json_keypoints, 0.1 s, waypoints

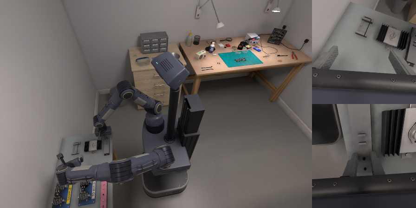R 454 -92 27, 0 0 -100, 100 0 0, 25. L 632 110 152, 22 -68 -70, -95 -31 0, 110. Base. Camera 179 595 1150, -11 -65 -75, -98 18 0
{"right": {"points": [454.2, -92.7, 146.6, 431.5, -92.3, 26.6, 476.8, -92.1, 26.6]}, "left": {"points": [605.5, 190.8, 236.2, 570.1, 89.8, 151.5, 693.8, 129.8, 151.9]}, "base": [0.0, 0.0, 0.000]}

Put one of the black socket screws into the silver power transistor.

{"right": {"points": [453.7, -92.5, 147.0, 444.3, -93.0, 26.9, 464.5, -92.7, 27.0]}, "left": {"points": [605.6, 190.2, 236.2, 570.2, 89.3, 151.5, 693.9, 129.3, 151.9]}, "base": [-0.1, -0.1, 0.000]}
